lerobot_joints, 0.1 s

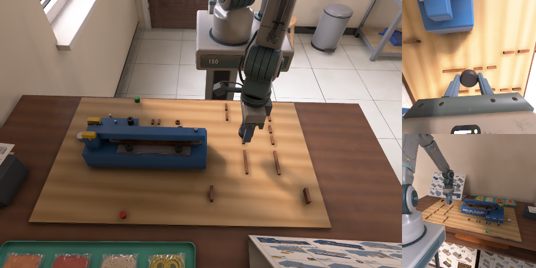R joints -25 34 -29 116 28 36 68, 511 14 89, 0 0 -100, -100 1 0, 41. Torso joints 530. Base. Camera 978 -125 646, -63 2 -77, 0 100 3
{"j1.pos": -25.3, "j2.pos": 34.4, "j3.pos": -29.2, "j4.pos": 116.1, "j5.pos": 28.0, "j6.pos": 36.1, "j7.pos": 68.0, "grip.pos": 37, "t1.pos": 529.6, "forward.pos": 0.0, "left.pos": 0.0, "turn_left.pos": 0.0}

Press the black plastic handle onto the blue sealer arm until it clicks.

{"j1.pos": -21.6, "j2.pos": 31.6, "j3.pos": -32.1, "j4.pos": 113.2, "j5.pos": 24.6, "j6.pos": 41.8, "j7.pos": 65.4, "grip.pos": 28, "t1.pos": 529.6, "forward.pos": 0.0, "left.pos": 0.0, "turn_left.pos": 0.0}
